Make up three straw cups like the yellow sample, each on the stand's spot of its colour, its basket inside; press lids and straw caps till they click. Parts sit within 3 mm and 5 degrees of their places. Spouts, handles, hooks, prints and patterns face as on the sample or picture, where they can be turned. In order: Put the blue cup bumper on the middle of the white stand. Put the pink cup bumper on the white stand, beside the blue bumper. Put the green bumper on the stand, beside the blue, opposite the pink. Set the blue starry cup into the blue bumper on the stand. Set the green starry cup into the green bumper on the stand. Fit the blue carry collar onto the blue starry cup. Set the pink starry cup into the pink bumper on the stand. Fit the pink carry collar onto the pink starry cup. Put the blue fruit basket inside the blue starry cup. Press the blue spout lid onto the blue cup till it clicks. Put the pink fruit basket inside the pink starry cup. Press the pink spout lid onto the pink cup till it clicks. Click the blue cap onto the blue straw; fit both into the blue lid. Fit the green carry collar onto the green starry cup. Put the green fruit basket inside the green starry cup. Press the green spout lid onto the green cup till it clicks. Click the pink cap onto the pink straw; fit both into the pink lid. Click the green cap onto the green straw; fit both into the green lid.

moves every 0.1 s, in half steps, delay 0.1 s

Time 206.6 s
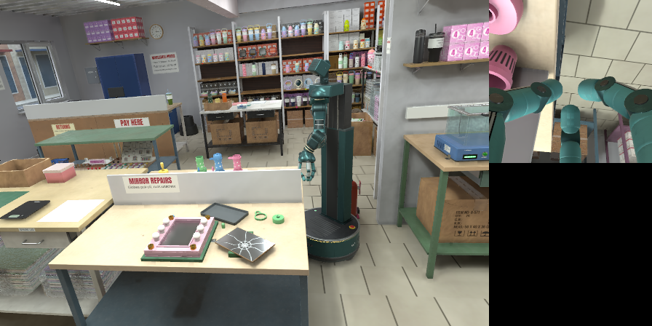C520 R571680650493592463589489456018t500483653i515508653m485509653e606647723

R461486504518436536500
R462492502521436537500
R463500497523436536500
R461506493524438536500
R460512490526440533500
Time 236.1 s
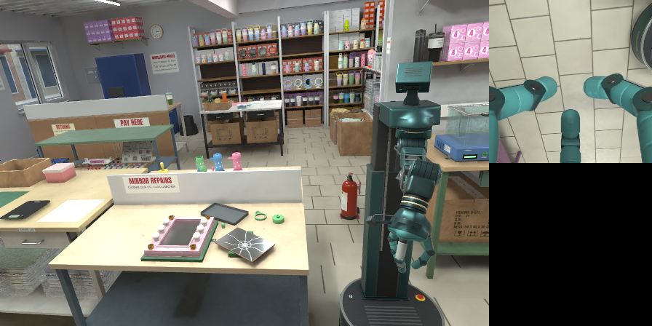C520 R590643412499600499570501571028t500477652i520511652m481511652e629614478

B566499486
B564499487
B562499487
B559499488
B557499488
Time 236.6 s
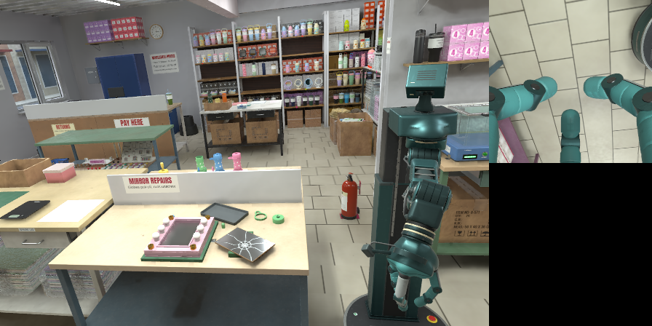C520 R576642382499600500574501567028t500477652i520511652m481511652e618614447

B554499489
B551499490
B548499491
B545499491
B542499492
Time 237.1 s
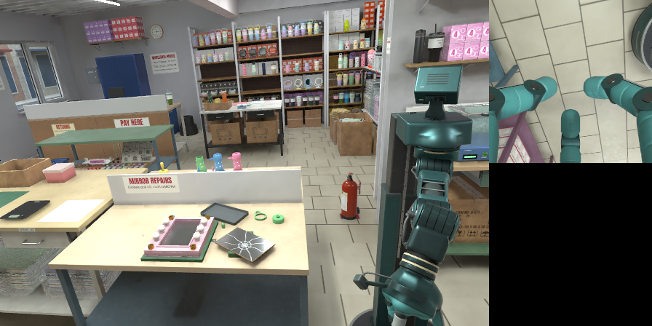C520 R564642359499600500577501564028t500477652i520511652m481511652e609614421

B539500493
B536500494
B533500494
B530500493
B526500495
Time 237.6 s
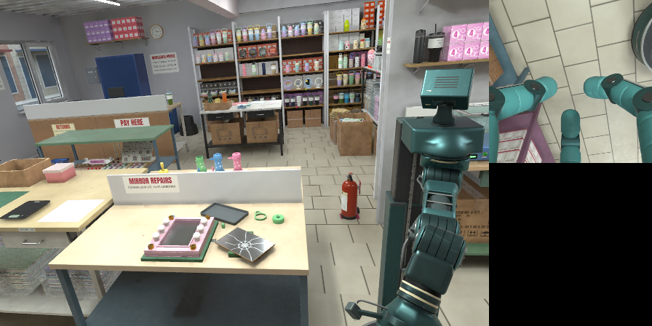C520 R555642342499600500579501562028t500477652i520511652m481511652e601614403

B522500495
B518500496
B515500496
B512500496
B508500497
